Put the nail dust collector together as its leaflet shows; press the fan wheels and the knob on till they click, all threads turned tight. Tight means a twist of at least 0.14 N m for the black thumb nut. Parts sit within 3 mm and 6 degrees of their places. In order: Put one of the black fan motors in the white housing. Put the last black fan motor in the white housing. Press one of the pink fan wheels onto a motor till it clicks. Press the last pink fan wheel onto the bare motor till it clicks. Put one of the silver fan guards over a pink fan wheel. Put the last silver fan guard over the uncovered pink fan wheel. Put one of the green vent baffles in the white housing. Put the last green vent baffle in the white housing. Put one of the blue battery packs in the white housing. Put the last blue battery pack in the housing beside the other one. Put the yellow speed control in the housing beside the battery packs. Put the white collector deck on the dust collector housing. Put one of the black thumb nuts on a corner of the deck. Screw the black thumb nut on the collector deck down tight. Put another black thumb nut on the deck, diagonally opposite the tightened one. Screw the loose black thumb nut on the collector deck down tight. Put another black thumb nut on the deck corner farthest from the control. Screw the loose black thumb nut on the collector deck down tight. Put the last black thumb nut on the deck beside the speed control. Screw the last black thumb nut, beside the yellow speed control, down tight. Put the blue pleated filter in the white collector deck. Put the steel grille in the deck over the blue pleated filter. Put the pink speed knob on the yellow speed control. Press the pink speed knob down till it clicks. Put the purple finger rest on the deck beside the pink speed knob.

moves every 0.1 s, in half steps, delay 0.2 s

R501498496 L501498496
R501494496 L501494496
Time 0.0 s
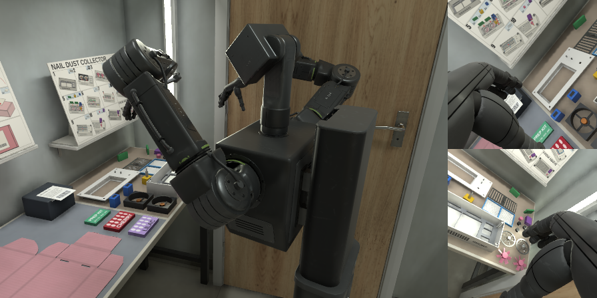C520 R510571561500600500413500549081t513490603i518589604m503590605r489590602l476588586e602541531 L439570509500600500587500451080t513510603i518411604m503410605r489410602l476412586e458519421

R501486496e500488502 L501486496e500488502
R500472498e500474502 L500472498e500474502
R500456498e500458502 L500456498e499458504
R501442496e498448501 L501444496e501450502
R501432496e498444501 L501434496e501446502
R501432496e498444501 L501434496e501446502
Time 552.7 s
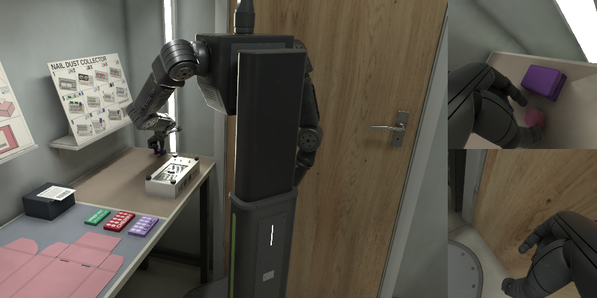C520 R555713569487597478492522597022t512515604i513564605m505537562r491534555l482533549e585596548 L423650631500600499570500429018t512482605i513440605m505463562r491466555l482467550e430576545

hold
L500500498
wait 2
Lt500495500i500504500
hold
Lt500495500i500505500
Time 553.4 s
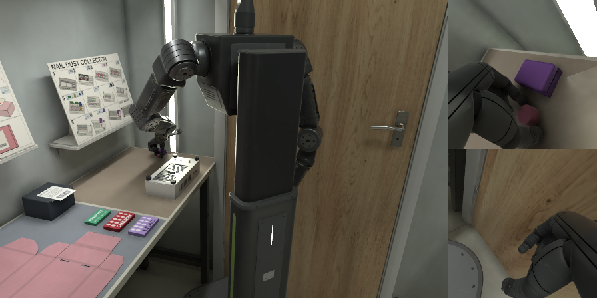C520 R555713569487597478492522597022t512515604i513564605m505537562r491534555l482533549e585596548 L423652631500600500570500428017t512482605i513440605m505463562r491466555l482467550e431576545

Lt500495500i500505500
Lt500496500i500505500
Lt500498500i500503500
Lt500496499i500504499l500500499
Lt501492497i501509497m500500498r500500498l500500498
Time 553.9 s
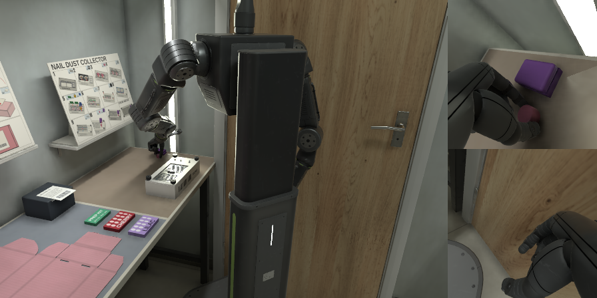C520 R555713569487597478492522597022t512515604i513564605m505537562r491534555l482533549e585596548 L423651631500600500570500429009t512476605i513445606m505463562r491466555l482467550e431576545

Lt501488496i502512496m500500497l501500498
Lr500500497l501500498
Lt501488497m500500497l501499498
Lr500500498
Li501511497m500500497r500500498l500500498
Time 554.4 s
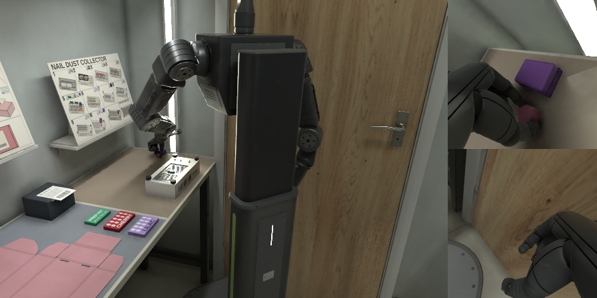C520 R555713569487597478492522597022t512515604i513564605m505537562r491534555l482533549e585596548 L423652631500600500570500429007t512475604i513447605m505463559r492466552l482466547e431576545

hold
Lm500500497r500500498l500500498
hold
L500496498i502512496m500500498r500500498l500499498
L500482498
L500460498m500499498r500499498
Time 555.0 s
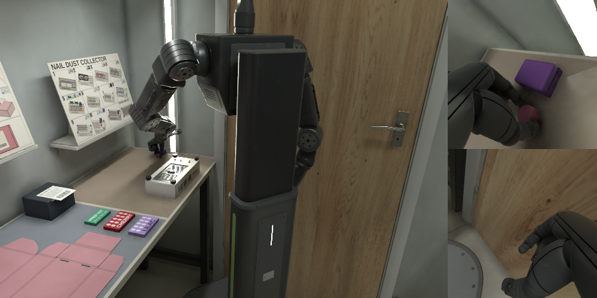C520 R555713569487597478492522597022t512515604i513564605m505537562r491534555l482533549e585596548 L423651631500600500570500429007t512475604i513447605m506463555r492466550l482466545e431576545

L506434491500504500500
L517412482500510500500e447480466
L535408459500514500500e440480452
L553418437500516500500e443484440
L570440419500518500500
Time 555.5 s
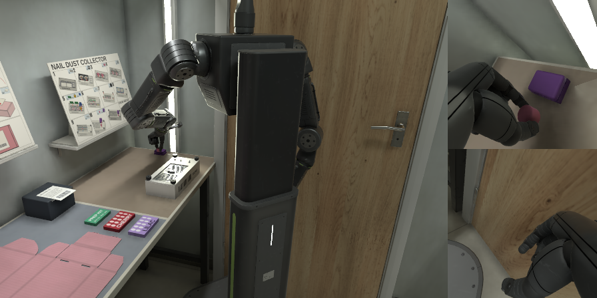C520 R555713569487597477492522597022t512515604i513564605m505537562r491534555l482533549e585596548 L425638628499600500567500426008t512475604i513447605m506462553r492466548l482466544e423574539

L581464407499518498500
L586482402499518498500
L587492398499518498500
L589494399498518500500e489510444
L589494399498520500500e492510449
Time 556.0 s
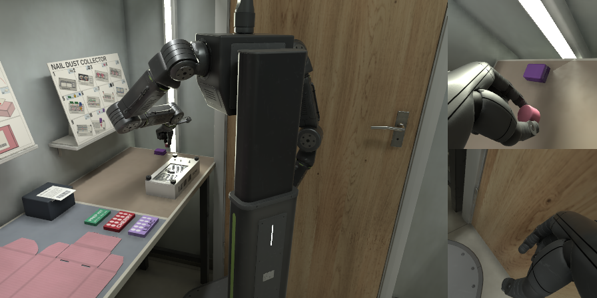C520 R555713569487597478492522597022t512515604i513564605m505537562r491534555l482533549e585596548 L441630610500600501557501418008t512475604i513447605m506462553r492466548l482466544e417575526

L586494402498518500500e497510454
L584496405498518500500e501512457
L569498422500514498500e501508469
L561496445500512498500e525532457
L543498459e574572418
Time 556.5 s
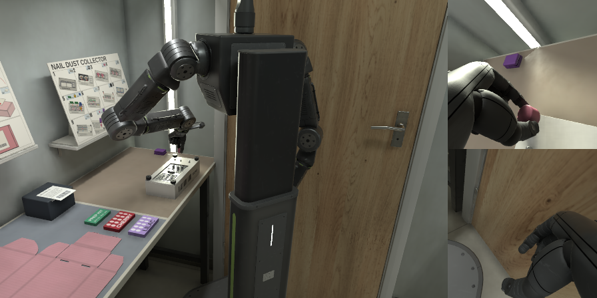C520 R555713569487597478492522597022t512515604i513564605m505537562r491534555l482533549e585596548 L458629591500600501546501411008t512475604i513447605m506462553r492466548l482466544e416577516

L530498464498506500500e593580402
L520502462498504501500e582562411
L519500464500504502500e560536435
L519500474e539520458
L512500484e522510477
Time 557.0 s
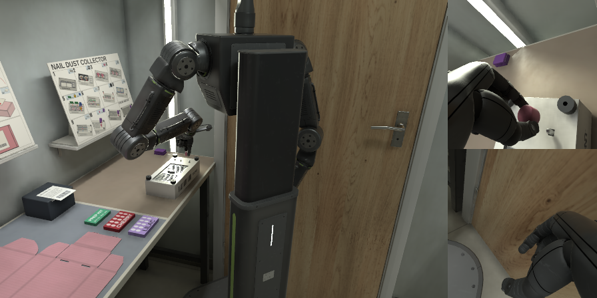C520 R555713569487597478492521597022t512515604i513564605m505537562r491534555l482533549e585596548 L465629583500600500542500409008t512475604i513447605m506462553r492466548l482466544e430589501

hold
hold
hold
L500502500
L500506500500502500500
L500510500
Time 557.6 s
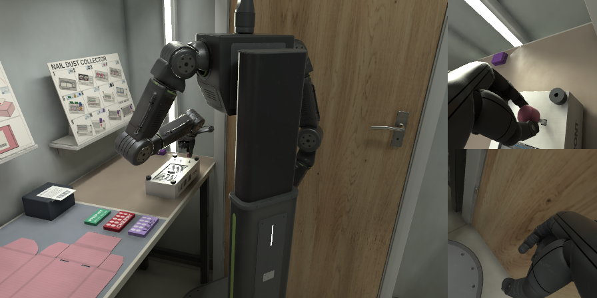C520 R555713569487597478492521597022t512515604i513564605m505537562r491534555l482533549e585596548 L467629581500600500542500409008t512475604i513447605m506462553r492466548l482466544e433590498

L500512500
L500512498
L502512499
L502512499
L500512500
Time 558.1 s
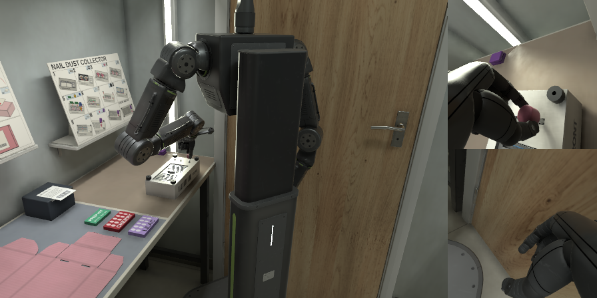C520 R555713569487597478492522597022t512515604i513564605m505537562r491534555l482533549e585596548 L467631582500600500541500409008t512475604i513447605m506462553r492466548l482466544e433590497

L500514500
L500514500
L500514498
L500512498
L500512498
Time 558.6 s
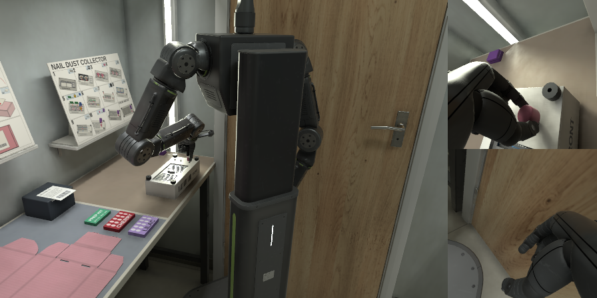C520 R555713569487597478492521597022t512515604i513564605m505537562r491534555l482533549e585596548 L467634582500600500541500409008t512475604i513447605m506462553r492466548l482466544e433590497

hold
hold
hold
Lt501489497i502510497r500499499l500499499
Lt501495499i501505499
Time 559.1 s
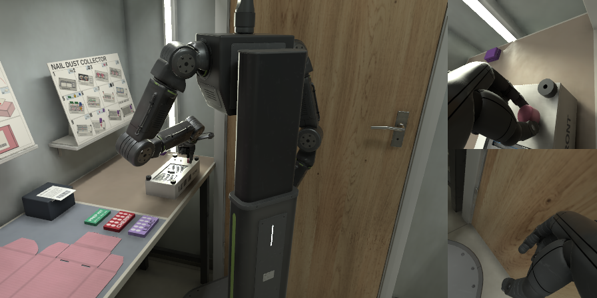C520 R555713569487597478492521597022t512515604i513564605m505537562r491534555l482533549e585596548 L467636582500600500541500409008t512475604i513447605m506462553r492466548l482466544e434590497

Lt500501500i499500500r500501500l500500501
Li499499500r500501501l500501501
Lt500502500i500498500
Lt500502500i500498500
Lt500504500i500496500
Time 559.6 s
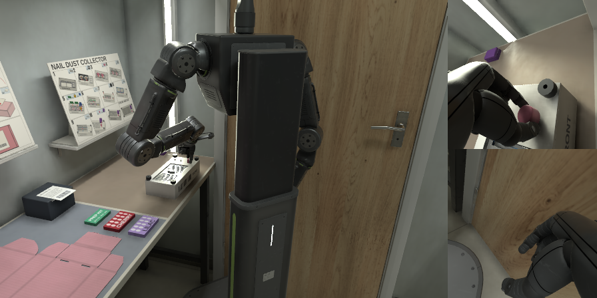C520 R555713569487597478492521597022t512515604i513564605m505537562r491534555l482533549e585596548 L467636582500600500541500409011t512477605i513445605m506462553r492466548l481466544e434590497

Lt500504500i500496500m500501504r500500502l501501502
Lm500500505r500499504l501501503
Li500498500m500500506r500500504
Lm500500505
L500492500m500501504r500500502l500500501
L500482498m500501503l500500501
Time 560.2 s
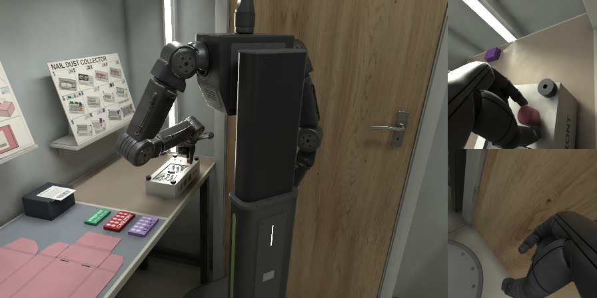C520 R555713569487597478492521597022t512515604i513564605m505537562r491534555l482533549e585596548 L467636582500600500541500409017t512481604i513440606m506463558r492466552l482467547e434590497

L499476498m500500502r500500502l500500501
L499476498l500500501
L500482500r500500502l500500501
Lr500500501l500500501
Ll500500501
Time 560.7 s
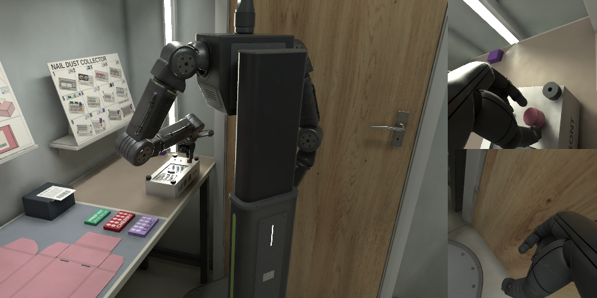C520 R555713569487597478492521597022t512515604i513564605m505537562r491534555l482533549e585596548 L467632581500600500541500409017t512481604i513440606m506463562r492466554l482467548e433590497

Ll500500501
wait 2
Lt501496500i500505500
Lt501490500i501510500
Lt500497500i500504500
Lt501493498i501507498m500500499r500500499l501500499
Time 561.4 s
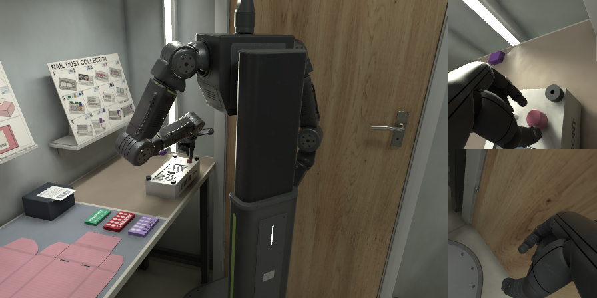C520 R555713569487597478492521597022t512515604i513564605m505537562r491534555l482533549e585596548 L467631582500600500541500409014t512480605i513442606m506463562r492466555l482467550e433590497

Lt500498500i500504500m499500500r500500501l501500501
Lt500497500i500504500
Li500503501m500500501
Lt499497500i500502500
Lt500496499i501505498m501500500r500500499l500500499
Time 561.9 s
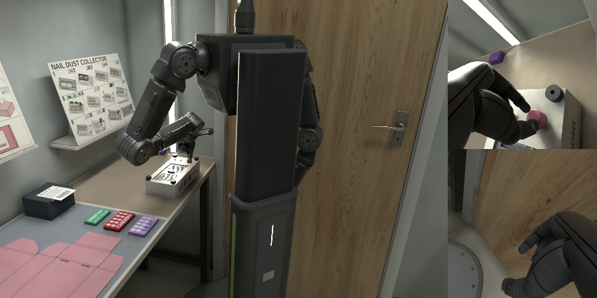C520 R555713569487597478492521597022t512515604i513564605m505537562r491534555l482533549e585596548 L467631582500600500541500409003t513473604i513450605m505463562r492466556l483467550e433590497

Lt500501500i500501500m499500500l500501500
L500500498t501500500i500501500m499500500
L500504498t500496499i500504499m500500499l500500499
L500508498t501490497i502509496m501500497r500500497l500500498
L500510498t500500501i500497501m501500500r499500500l500500499
L500510500t499502501m500500501r500500501l500500501
L500510500t500502501i499497501
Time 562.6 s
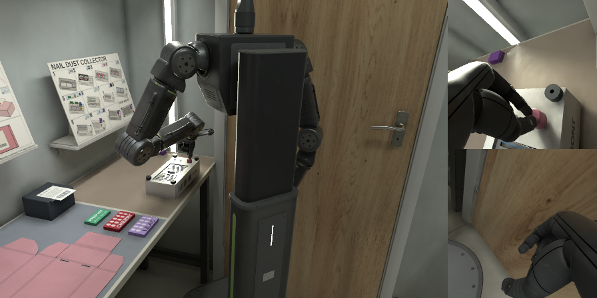C520 R555713569487597478492521597022t512515604i513564605m505537562r491534555l482533549e585596548 L467632581500600500541500409000t513467603i514458604m505463561r492466554l482467549e433590497

L498514500t500497499i500502499m500500499r500500499l500499500
L498518500t500495499i500503499m500500497r500500497l500500498
L498520500t500496499
Li500501500m500500497r500500498l501500498
Lt500498499i500499500m500500497r500500498l501500498
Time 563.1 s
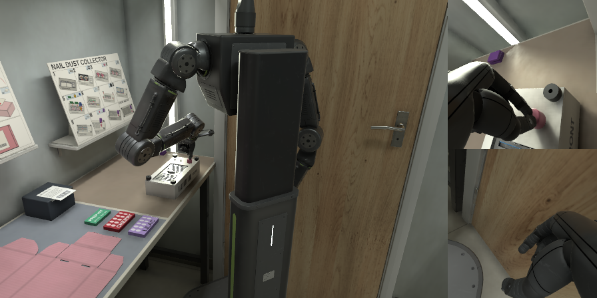C520 R555713569487597478492521597022t512515604i513564605m505537562r491534555l482533549e585596548 L467633582500600501541500409000t513468604i514457604m506463560r492466553l482467549e433590497

Lt501499500r500499498
L499518498i500498501m500500499r500499499l500499499
Lt500497499i500501500m500500501
Lt501493498i501506498m500500499r500500499l500499499
Lt501494498i501504498m500500498r499499498l500500498
L498510500t501496499i501502499m500500498r500500498l500500499
L496490501t500506501i499492502m500500501r500500501l500500501
L488470514500506502500t500518501i498480502m500500505r500500503l501502503
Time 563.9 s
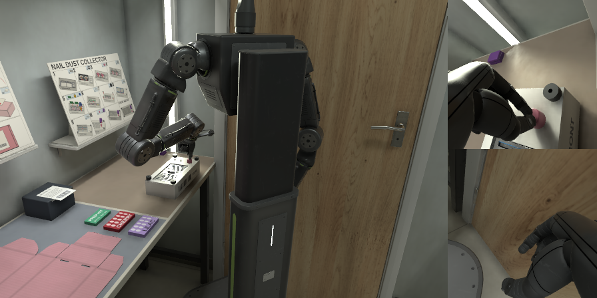C520 R555713569487597478492521597022t512515604i513564605m505537562r491534555l482533549e585596548 L467633581500600501541500409000t513467603i514457603m506463556r492465549l482466545e433590497

L475450535503514505500t500523501i498475502m500500503r500500504l500501505e469484531
L461450558504522509500m500500502e457478547
L447472579504528509500m500500503
L438498592503532511500r500500502
L432518598504532509500
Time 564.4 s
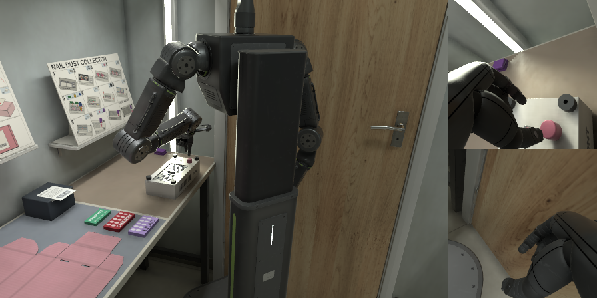C520 R555713569487597478492521597022t512515604i513564605m505537562r491534555l482533549e585596548 L462626588497600501533502406027t513488604i513433606m506463559r492465553l482467550e428588503

L430528600504532509500
L430530600504532509500r500501501
L432532600506532510500
L432532600506534510500
L432532600506534510500e486464579
